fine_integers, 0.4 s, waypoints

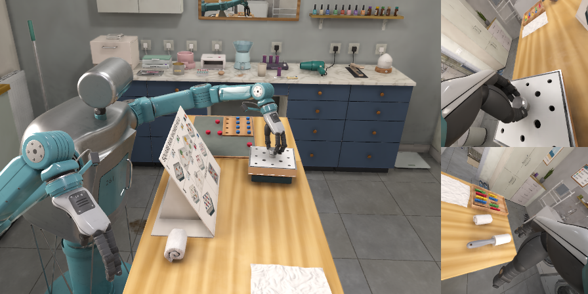R 466 -552 1072, 0 0 -100, 87 -50 0, 96, tips 15 -12 123, 21 106 124, 4 106 125. L 695 273 939, 0 1 -100, -73 68 1, 28, tips 17 -23 125, 22 -67 126, 4 -67 125. Base. Camera 836 -1047 1588, -23 87 -44, 97 26 1
46578,-55231,107241,27209,15693,-9,9600,1503,-1201,12308,2121,10563,12425,404,10632,12533,69465,27298,93878,12524,-28808,-136,2847,1711,-2336,12482,2151,-6702,12580,396,-6662,12513,0,0,0

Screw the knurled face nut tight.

46566,-55245,107177,27219,15772,27,9600,1500,-1198,12309,2123,10560,12426,403,10630,12534,69407,27217,93921,22760,-21671,-9,3806,1578,-2041,12469,2060,-7388,12492,396,-7262,12513,-26,21,3
